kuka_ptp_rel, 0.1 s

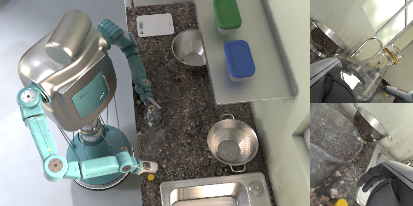R joints 80 31 -98 85 -114 39 -158, 540 -79 987, 0 0 -100, 73 68 0, 56, tips 15 11 124, 24 82 125, 6 82 125. L joints -13 32 -24 120 -41 -2 152, 395 97 1055, 35 -94 -1, -94 -35 1, 24, tips 12 -33 121, 21 -79 125, 4 -64 123. Torso joints 426. Camera 946 -515 2658, -32 38 -86, 77 63 -1

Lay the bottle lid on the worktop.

R: PTP_REL {A1 1.93, A2 1.98, A3 0.80, A4 3.67, A5 -0.59, A6 2.67, A7 3.14}
R: GRIP(55.5)
L: PTP_REL {A1 4.84, A2 3.40, A3 -1.85, A4 -1.22, A5 2.33, A6 -0.47, A7 0.71}
L: GRIP(8.8)
L: SET_thumb({thumb_x 0.6, thumb_y 1.1, thumb_z 0.1})
L: SET_middle({middle_x 0.1, middle_y 1.2, middle_z -0.1})
